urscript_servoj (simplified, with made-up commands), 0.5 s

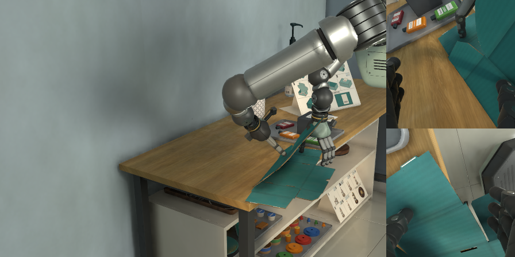R joints 72 43 -118 109 -52 -30 -18, 398 -220 761, 10 -2 -99, -97 22 -11, 103, tips 0 -61 145, 23 59 147, 0 59 147, -23 59 146. L joints 57 24 -89 78 -34 11 104, 512 -91 837, -2 -77 -63, -87 33 -37, 126, tips 0 73 146, 23 -74 147, 0 -74 147, -23 -74 147. Torso joints 807. Base. Camera -365 1400 1473, 61 -73 -32, -77 -63 -4
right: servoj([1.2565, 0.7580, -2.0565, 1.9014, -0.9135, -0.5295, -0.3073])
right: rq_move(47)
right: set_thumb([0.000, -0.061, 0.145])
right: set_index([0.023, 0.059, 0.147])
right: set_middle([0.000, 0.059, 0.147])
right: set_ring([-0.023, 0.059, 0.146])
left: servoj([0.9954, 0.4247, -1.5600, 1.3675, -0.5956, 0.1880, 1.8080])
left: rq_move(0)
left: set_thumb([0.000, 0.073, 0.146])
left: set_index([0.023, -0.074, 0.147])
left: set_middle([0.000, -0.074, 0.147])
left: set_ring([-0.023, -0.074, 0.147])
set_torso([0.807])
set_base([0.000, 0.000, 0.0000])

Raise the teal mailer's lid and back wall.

right: servoj([1.2476, 0.7360, -2.0510, 1.8275, -0.9220, -0.4281, -0.3387])
right: rq_move(56)
right: set_thumb([0.000, -0.057, 0.147])
right: set_index([0.023, 0.060, 0.147])
right: set_ring([-0.023, 0.059, 0.147])
left: servoj([0.9533, 0.3690, -1.4423, 1.0084, -0.6396, 0.6469, 1.9192])
left: set_thumb([0.000, 0.085, 0.140])
set_torso([0.806])
set_base([0.000, 0.000, 0.0001])
